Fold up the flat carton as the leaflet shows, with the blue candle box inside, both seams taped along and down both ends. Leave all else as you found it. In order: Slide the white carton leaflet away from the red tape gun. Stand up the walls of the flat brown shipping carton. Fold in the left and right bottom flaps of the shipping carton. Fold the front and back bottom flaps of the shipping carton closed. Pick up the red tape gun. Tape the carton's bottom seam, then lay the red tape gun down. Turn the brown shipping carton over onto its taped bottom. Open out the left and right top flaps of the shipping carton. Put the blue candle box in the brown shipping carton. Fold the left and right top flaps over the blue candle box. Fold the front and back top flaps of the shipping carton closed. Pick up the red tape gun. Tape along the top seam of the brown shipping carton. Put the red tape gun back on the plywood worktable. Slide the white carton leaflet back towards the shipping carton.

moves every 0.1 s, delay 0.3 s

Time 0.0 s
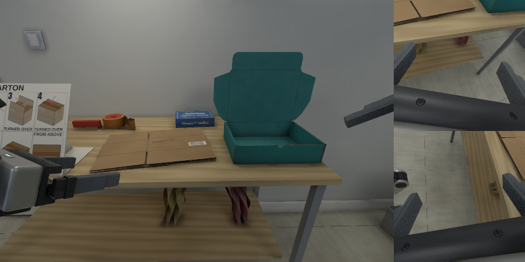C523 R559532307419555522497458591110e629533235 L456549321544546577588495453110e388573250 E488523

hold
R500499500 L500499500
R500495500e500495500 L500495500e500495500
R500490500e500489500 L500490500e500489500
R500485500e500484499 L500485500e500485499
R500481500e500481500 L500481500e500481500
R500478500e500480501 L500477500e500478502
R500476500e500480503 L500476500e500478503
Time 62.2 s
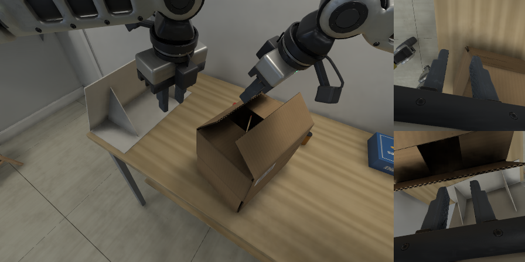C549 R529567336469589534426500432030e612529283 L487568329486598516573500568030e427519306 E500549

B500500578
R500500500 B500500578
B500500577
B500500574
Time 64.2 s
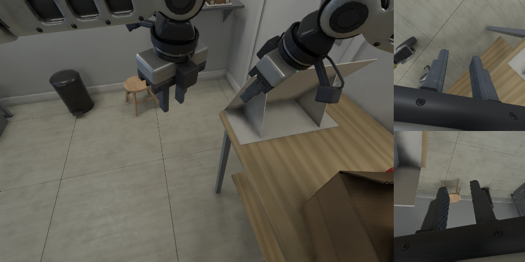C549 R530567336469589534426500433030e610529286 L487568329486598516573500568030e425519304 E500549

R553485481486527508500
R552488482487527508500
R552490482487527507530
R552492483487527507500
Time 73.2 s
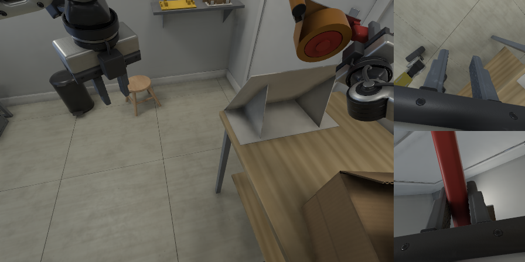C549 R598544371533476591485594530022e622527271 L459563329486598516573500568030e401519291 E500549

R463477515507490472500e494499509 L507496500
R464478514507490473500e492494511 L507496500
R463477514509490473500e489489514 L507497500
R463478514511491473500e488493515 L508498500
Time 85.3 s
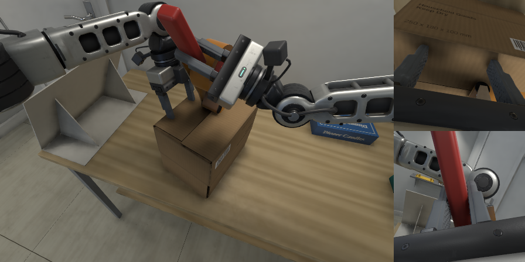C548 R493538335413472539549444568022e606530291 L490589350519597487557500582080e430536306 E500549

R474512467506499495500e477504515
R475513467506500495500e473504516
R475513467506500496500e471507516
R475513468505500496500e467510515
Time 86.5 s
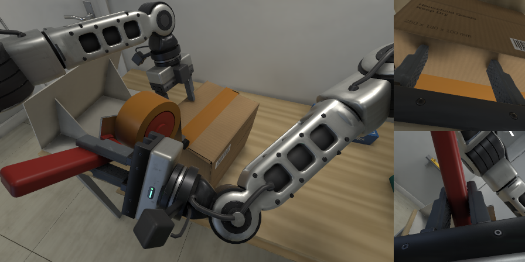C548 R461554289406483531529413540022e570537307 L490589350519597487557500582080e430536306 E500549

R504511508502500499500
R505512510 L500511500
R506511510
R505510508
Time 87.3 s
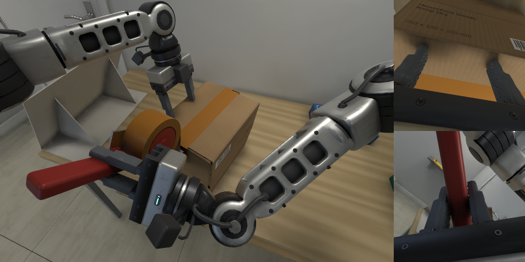C548 R461562290407482531531415544023e571544306 L490589350519597487557500582080e430536306 E500549

R489502487
R485497481
R486492482e478502502 L499509500
R495482489e488491503 L494499499
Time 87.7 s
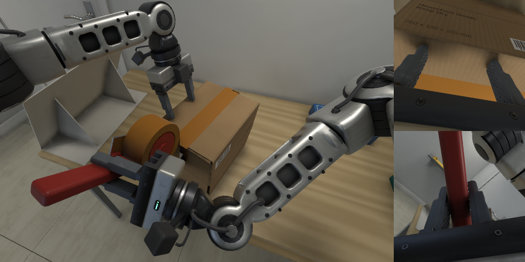C548 R460565288406483531529413540024e569546306 L490589350519597487557500582080e429536306 E500549

R503473495e500482504 L486488496500500499530
R506469497502500499500e505477504 L478480488499497498500
R507468499e509476503 L472479479499493497500
R518472515501500500500e531473499 L469482476499491497500
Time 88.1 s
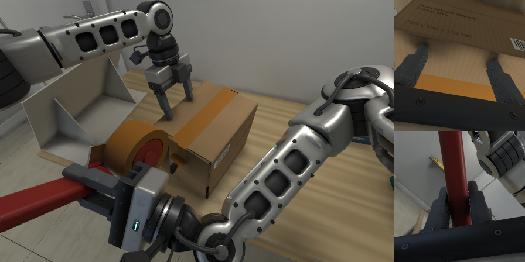C549 R457559281406484531528413540024e562546306 L488588349519597486557500582080e428536305 E500549

R530477532499499501500e552470491 L468483477498491497500
R536479540497500503500e562476484 L469483477498491497500e460493476
R536480541495500505500e559485477 L469483476498491497500
R535481541494500505500e556491473 L469483476497492496500
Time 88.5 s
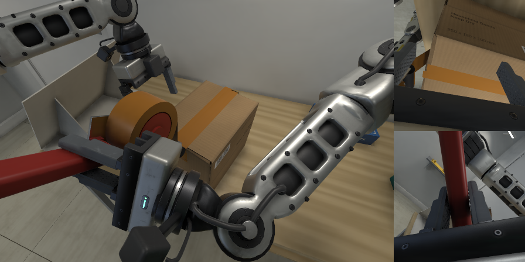C548 R463547286406484531528413540024e569536307 L476579341525596488548499588110e412533300 E500549

R536482542494501505500e548496470 L469484476497492496500
R537482542494501505500 L469483477498491497500
R534483539495501504500 L471484478498492498500
R521489524497501502500 L482489487499495498500
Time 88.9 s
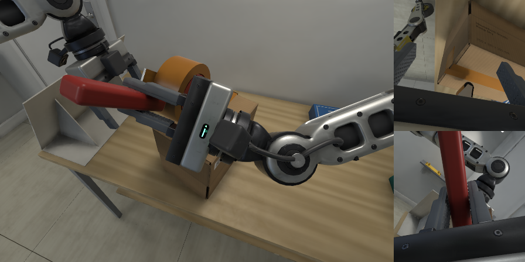C549 R477540302407480531533419548024e595529298 L464574331531594489537499593110e395531288 E500549

R507497508
hold
L500501500
L500500499
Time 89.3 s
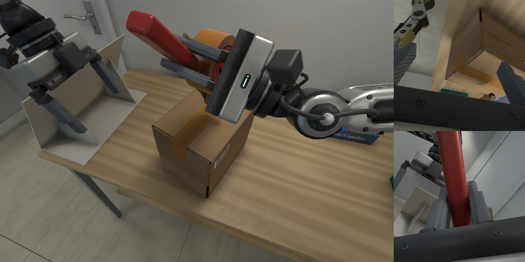C548 R490532317409478534538425554023e610529287 L452566323536593491526499597110e385530276 E500549

hold
R499500499
R499500498 L499499500
hold
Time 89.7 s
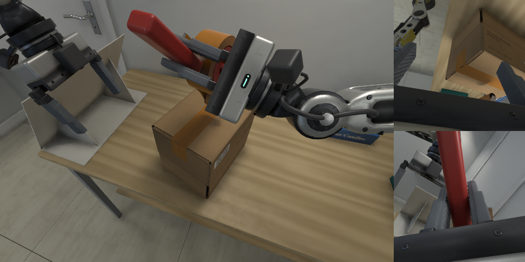C549 R490533318409478535539426554023e610529286 L452566322536593490526500597110e385530276 E500549

hold
hold
R522493505496508509500
R546488511491516519500e521513475
R558490515488519521500e523512469
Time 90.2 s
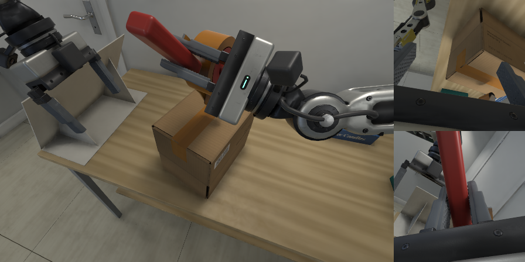C549 R490533317409478535539426554023e610529287 L452566322536593491526500597110e385530276 E500549

R559495518487519520500e522510468
R560502520487520519500e519508469
R562509521487521518500e516506471
R562515520486520516500e515502471
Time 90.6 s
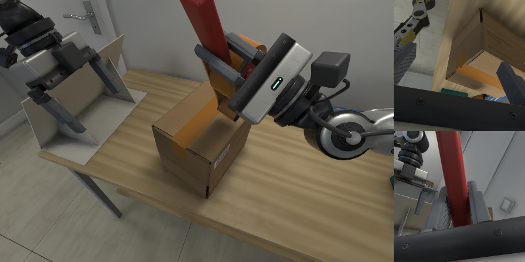C549 R506530322424465555564444553023e617534277 L452566322536593491526500597110e384530276 E500549

R561520519485519514500e512500472
R559525517484519513500e510498475 L500500500
R558530515484519512500
R556533512483518511500
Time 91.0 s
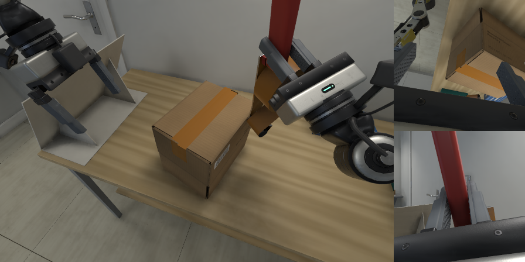C549 R534534331455464582589475538022e625536264 L452566322536593491526500597110e384530275 E500549

R555537509482518510500
R553540506482517510500
R550543503482517510500
R547545500481517509500
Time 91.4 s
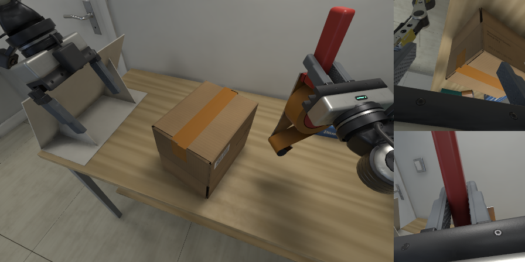C549 R559547337486482597599500514022e629535253 L452566322536593491526500597110e385530275 E500549

R546547497480516509500
R544549493479516509500
R540551489478515510500
R537553486477515510500
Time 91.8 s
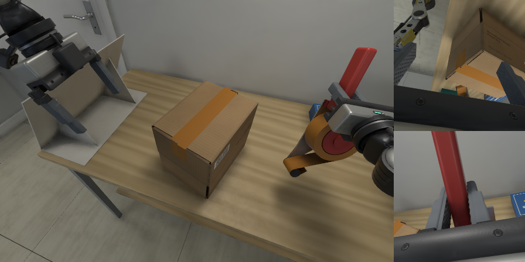C549 R582566339513510599598515486022e630535246 L452566323536593491526500597110e385530276 E500549

R534554483476515510500
R529554480475515511500
R526553478475515512500
R520551476474515513500
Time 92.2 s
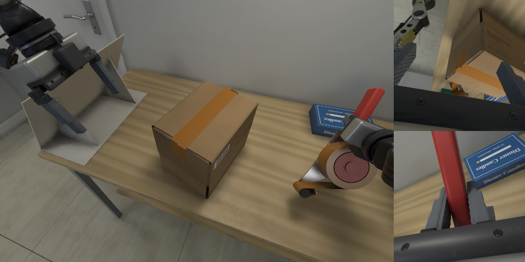C549 R599586336529540587590519461022e631534243 L452566323536593491526500597110e385530276 E500549

R515550475474514514500e497502518
R509547477474514515500e496502520
R505539481477513514500
R500523487485507509500
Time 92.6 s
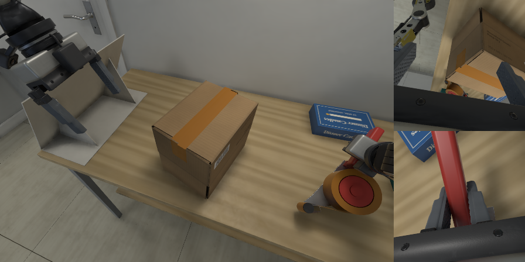C549 R613613326536577553573512432022e630535246 L452566323536593491526500597110e385530276 E500549

R499506495495502504500
hold
hold
R499499499498500501500
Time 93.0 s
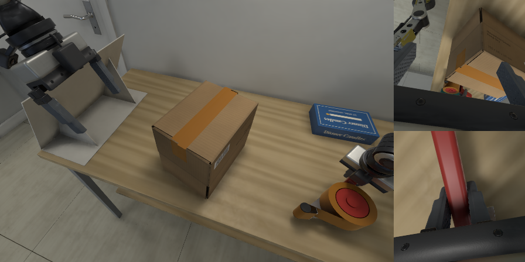C549 R616630318527594520559501419022e628537254 L452566322536593491526500597110e384530275 E500549

hold
R507501499
R521507496499500501500
R531511494
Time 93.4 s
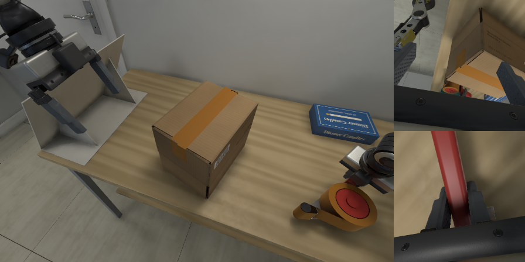C549 R615631317526595519558501419022e628537254 L452566323536593491526500597110e385530276 E500549

R533512493
R525511494
R511511497
R501509499499500500528
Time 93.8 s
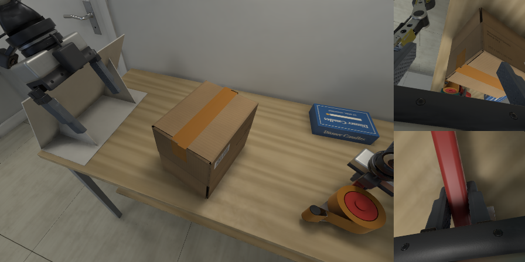C549 R624634316526595519558501419022e629537252 L452566323536593491526500597110e385530276 E500549

R499504500
R499502500
hold
R496488497500500500510
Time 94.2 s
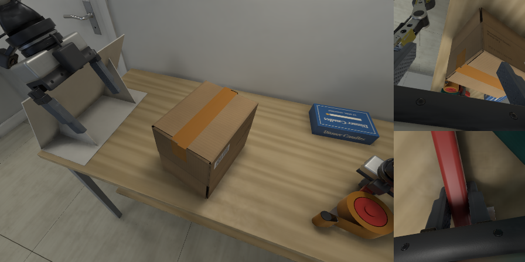C549 R630638315526595519559500419024e629538252 L452566323536593491526500597110e385530276 E500549

R490466493
R495460497504505497500 L502503503501501499500
R507474507511513492500 L506508508504502498500
R514485516518518490500 L509512512505503496500
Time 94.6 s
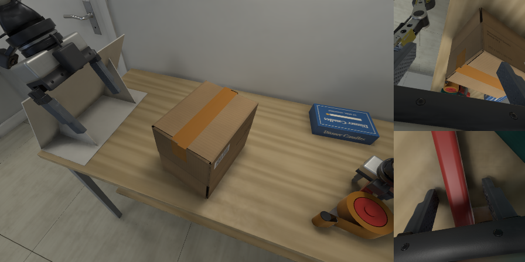C549 R629637315526595518559500419060e629538251 L452566322536593490526500597110e385530275 E500549

R512487522522519491500 L510513513506504496500
R507485524525516494500 L509513513507503496500
R501485526527513497500 L509513513506503496500
R495486528528511501530 L508513513506503496460
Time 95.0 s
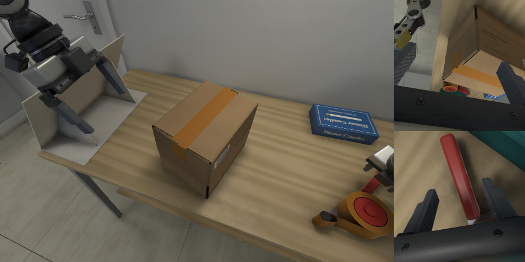C548 R630625316536590525548506412060e630535246 L454569325538592493528495596110e385532277 E500549

R489486529529508504500 L509513513506503495460
R484486528529505507500 L509512513506503495460
R478487527528502511500e498504508 L509512513506503496460
R474488526527500514500 L509513513506503496460
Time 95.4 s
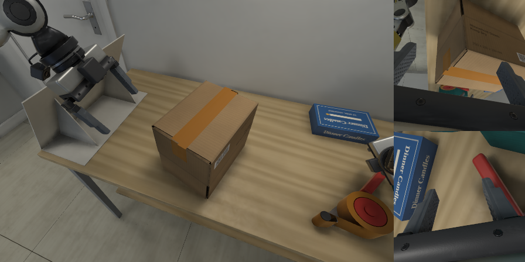C549 R632618329550570550526543414072e630537248 L458576332544590500533484593105e386535278 E500549

R470489525525498516500 L509513513506503496464
R466492521523496519500 L509513512506503496500e503506502
R463493519521494521500 L509512512507503496500e503506502
R461493516519492522500 L508512513507503496500e504507503
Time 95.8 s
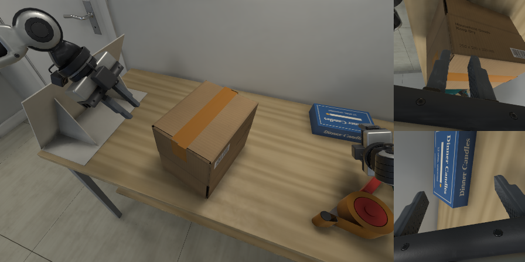C549 R624612339545553572515575435090e629539252 L462580337550587505536474590026e388539279 E500549

R458494512517490523500 L509513513506503496500
R457494509514489525500 L509513512506503496500
R455495506511488526500 L509512512506503496500
R455496503509487526500 L509512512506503495500
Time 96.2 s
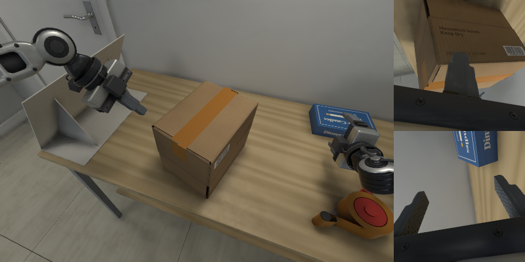C549 R606608349523534591489594468090e627543255 L466587343556582512539462584000e390542281 E500549

R454499499506486526500 L509512513506503495500
R454501495502485526500e495508507 L509512513506503496500
R454501492500484526500e495507508 L509512512506503496500
R455499490499484525500e495508506 L509512512506503496500
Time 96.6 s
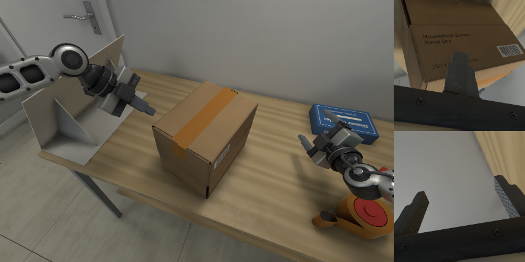C549 R586606352495520598457588479090e625548257 L470593349562577516540452578000e393547283 E500549

R455501486496483525500e495508506 L508513512506503496500
R457500483494482525500 L509512512507503496500
R459502481492482523500 L509512513507503496500
R460503478490482522500 L509512513506503496500
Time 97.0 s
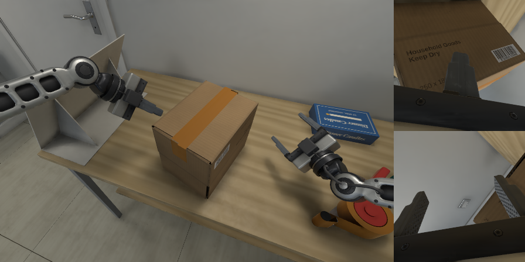C549 R568607349469513594435569469090e623552260 L474597354567572519540444572000e397552284 E500549

R462503476488481521500 L509513512506503496500
R467502476487482518500 L508511511506503496500
R473502478488485515500 L506509509505503497500
R476501479489487513500e493497516 L506508508504502497500
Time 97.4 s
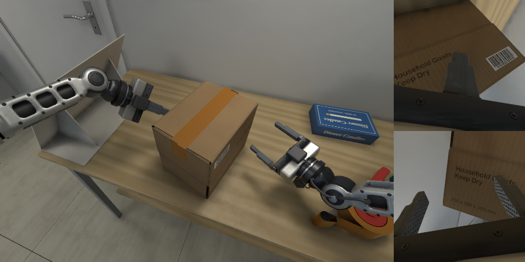C549 R549607341442506581426539445090e621555263 L478603359572565522540434564000e402558286 E500549

R483500485492490509500e493492519 L505506506503501498500
R493499494497495504500e496493512 L502503503
hold
hold
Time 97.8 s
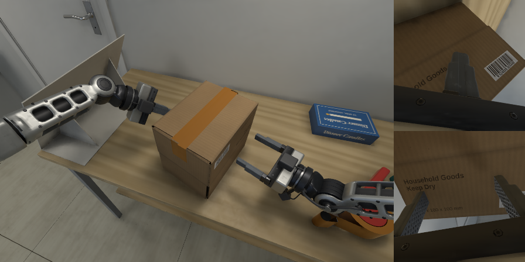C548 R534608330421501562439505421090e618555268 L481608364577559524539427556000e408563288 E500549

hold
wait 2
R500500501 L500500501
hold
hold
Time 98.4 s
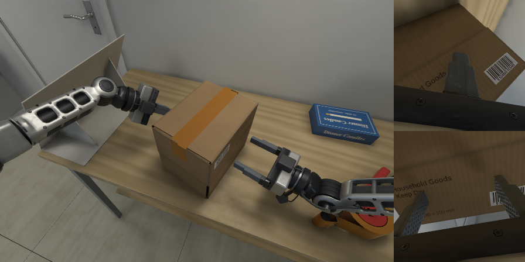C549 R533608328419500558442500419090e617553271 L482609365578558524538426555000e409564288 E500549

hold
R496500503 L504500497
R492500507 L508500494
R491500508 L509500493
R492500508 L509500494
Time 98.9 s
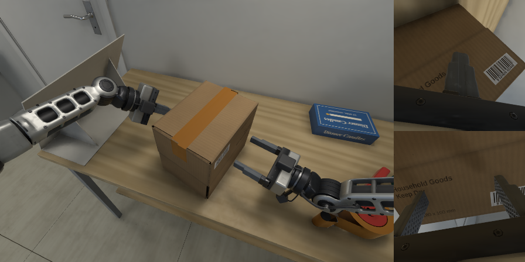C549 R533608328419500558442500419090e617553271 L482609365578558524538426555000e409564288 E500549

R492500508 L510500494
R492499507 L509498494
R494491504501499499500 L505491496e496493501
R497481501505500497500 L503482498e494489502
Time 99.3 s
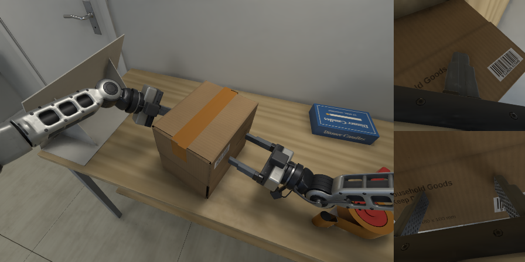C549 R529608331419500558442500419090e615555274 L486609363578558524538426555000e408565287 E500549

R497473500514501491500 L504475498500502499500e495488504
R497471499522501485500 L505473497
R497475498525502482500 L504477497499503499500
R496482498526502481500 L504483497
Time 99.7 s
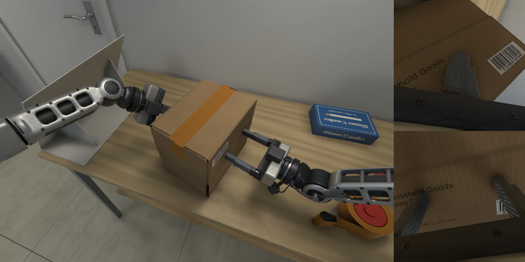C549 R527605333418500558442504418090e615554274 L487605362577558525538426555000e407562288 E500549

R496485498526501481500 L504486498500503500500
R497487499526502481500e503498496 L504489497500504500500
R496496498526502481500 L504498497
R496505498525502481500 L504507497499503499500
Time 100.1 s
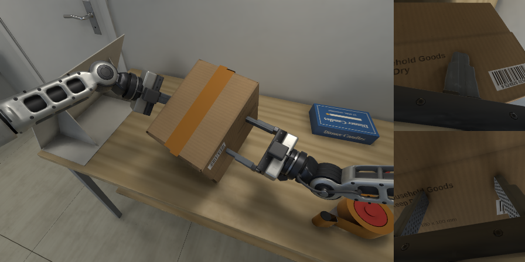C549 R526595332420501560447546429090e619550269 L488595362578558524539426554000e405558289 E500549

R497509498525502481500 L505511497499504499500
R497510499525502481500 L505511498
R496511499525501480500 L504513497500503500500
R496512498525501479500 L504514497500503500500
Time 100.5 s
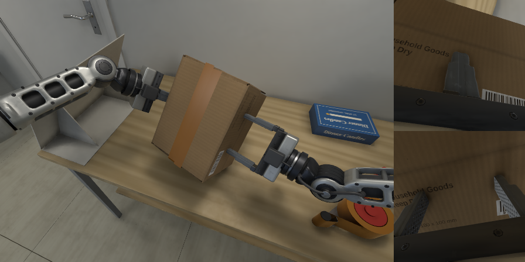C549 R526594330422501562465583456090e620551267 L488594361579558521541426553000e406557289 E500549

R496511498525502480500 L504513497499503499500
R496510498525502480500 L504512497499503499500
R496504499524502479500 L504507497500503500500
R497498499524502479500e499502500 L504499497500503500500
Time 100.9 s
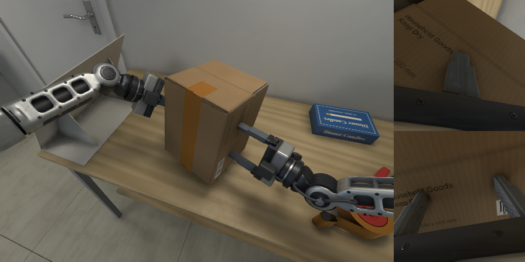C549 R525599329423501564494599491090e619556267 L488599361579558518543426551000e408560289 E500549

R497495498524502479500 L505496497499503499500
R496495499524502479500 L505497498499503499500
R496503499524501479500 L504504497500504500500
R497510499523501479500 L504511497
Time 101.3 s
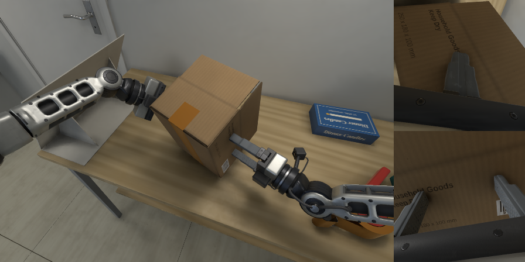C549 R524602328426501567525593527090e618559266 L488602361580558516544426550000e409562290 E500549

R497513499523502478500 L504516497500503499500
R496514499524502478500 L504517497500503499500
R496519498523502478500 L504521497499503500500e511506502
R496524499522502479500 L505525497499503500500e513507502
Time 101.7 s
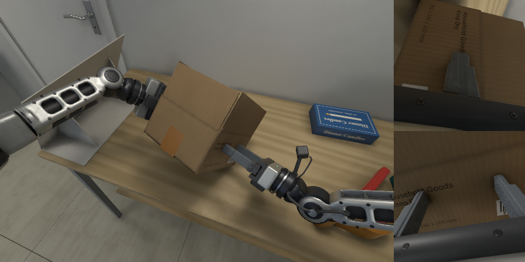C549 R524604327427501569553565555090e617561265 L489604361580558513546426549000e411562290 E500549

R497524499519501481500 L505525497500503499500e514510501
R497520500516501485500 L504523496
R497515500510501492500 L503517497
R498511501504500497500 L504513497499502500500
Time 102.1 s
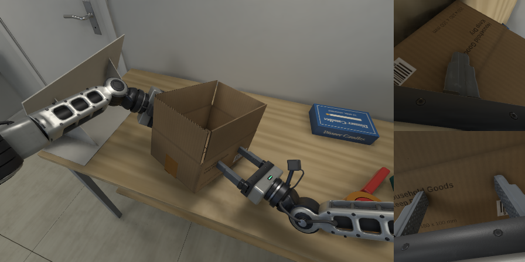C549 R523611326430501571569528567090e613567265 L489611361580558511547426548000e415566291 E500549

R498509502 L504511497
R500508501501500500500 L502510499
R506504493 L496506505
R512502487 L489502512
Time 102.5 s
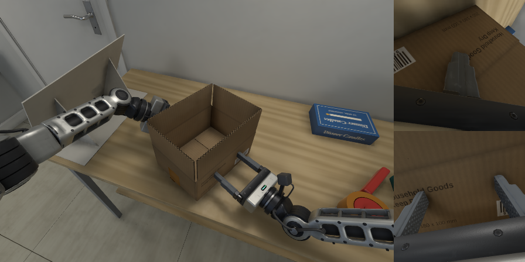C549 R523621325431501572572501569090e610572265 L489621361581558510548426547000e420569291 E500549

R510500490 L490499511
hold
R500500499
hold
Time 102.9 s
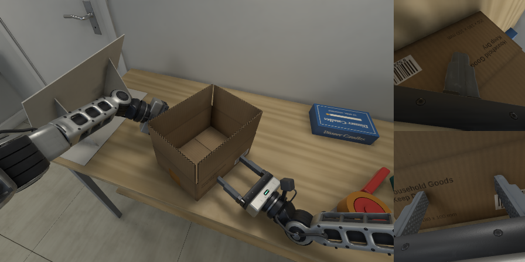C549 R525623322431500572572500569090e611572264 L487623363581558509548426547000e424569293 E500549

R501497500499501500500 L499496499499499500500
R506479499495505500500e513486494 L491478495494498502500
R511460497490510500500e523475486 L483459489489496504500
R512452499487512500500e524471484 L481450486486494505500
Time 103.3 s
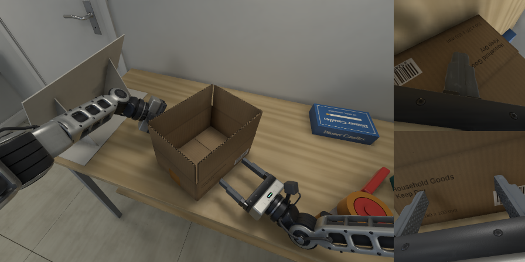C549 R526623321431500572572500569090e611571263 L486623364581558508548426547000e425568293 E500549

R512452502485513500500e520471488 L481450484484493506500e467469497
R512455507485514501500e514473495 L483452485484492507500e472468497
R511458510485514501470 L484454484484491507540e477469497
R510463513484515501500 L486457484484489508540
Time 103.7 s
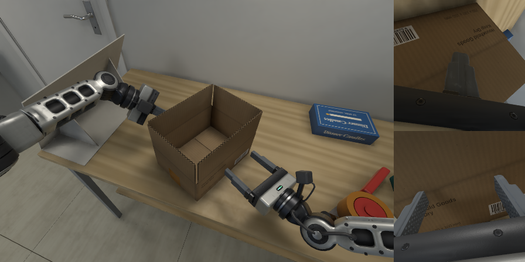C548 R530608321441510580581509559090e620562258 L480608360578563505548436560000e412561292 E500549

R508467516483516501500 L487460483485488510540
R507472520482516501500 L490462482485486511520
R506475524480517500500 L493465482484482512500
R504479526479518500500 L496471481485479513500
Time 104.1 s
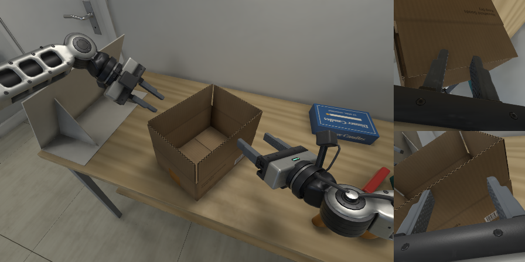C548 R535589325459530586591521536060e624551259 L473588353570572500544458580040e401547290 E500549

R501485527479518501500 L499478481486477513500
R498491528479518501500 L504486481488476513500e499478501
R496495528480519501500 L508494482491475512500e501481502
R494500527480519501500 L512501483493474510500
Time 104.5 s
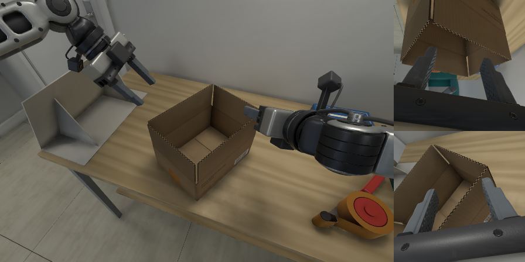C549 R538577335481554582596527504060e618546274 L470572345556583499525484596060e396536288 E500549

R491505525480518500500 L516507483494473509500
R488510523480518500500 L520513483495472508500
R486513522480519501500 L523520483496472507500
R483517519480519501500 L526526483498472506500e521497515
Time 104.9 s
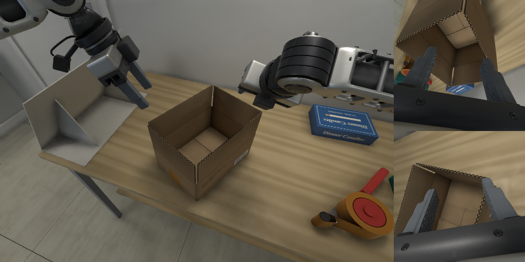C548 R536575348501577564592524469060e603542291 L473570337539592505488500599060e396529289 E500549

R481521515481518500500 L530532484499471505500
R485529511485514500500 L524537486500476503500
R497540509493507500500 L509544490500488501500
R510541512499502500500 L492540488
